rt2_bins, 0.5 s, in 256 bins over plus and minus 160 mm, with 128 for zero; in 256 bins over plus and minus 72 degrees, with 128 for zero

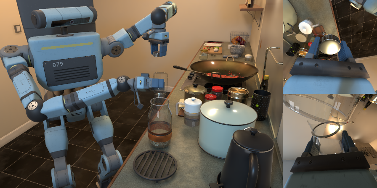R 622 320 279, 54 84 0, -72 47 -51, 63. L 448 398 380, 0 0 -100, -96 -26 0, 52. Camera 1445 -132 640, -84 36 -40, 41 91 -3

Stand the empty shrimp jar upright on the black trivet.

0 134 123 156 107 104 129 112 128 128 128 128 128 128 141
